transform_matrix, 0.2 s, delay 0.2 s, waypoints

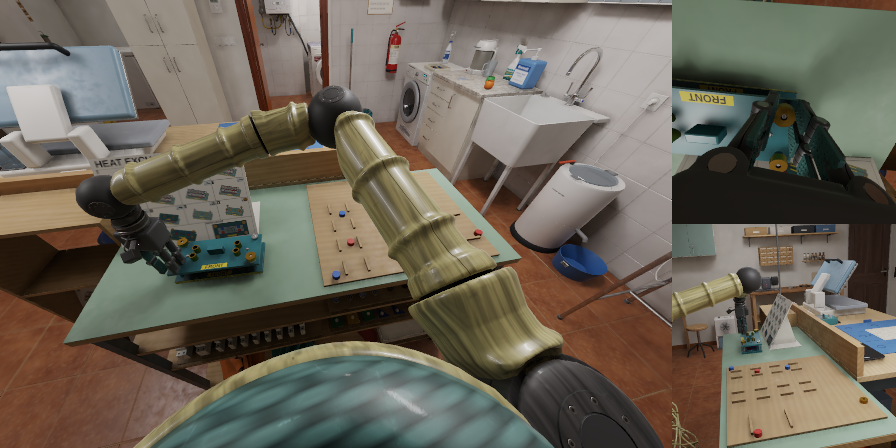R 609 284 83, 0 -1 -100, 36 93 -1, 23. Base. Head -19 46. Camera 126 -27 597, 66 -23 -71, -33 -94 0
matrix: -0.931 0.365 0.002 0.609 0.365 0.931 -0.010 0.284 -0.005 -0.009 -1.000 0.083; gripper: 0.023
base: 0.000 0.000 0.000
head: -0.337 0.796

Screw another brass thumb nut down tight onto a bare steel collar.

matrix: -0.346 0.938 0.003 0.609 0.938 0.346 -0.009 0.284 -0.010 0.000 -1.000 0.084; gripper: 0.019
head: -0.325 0.790
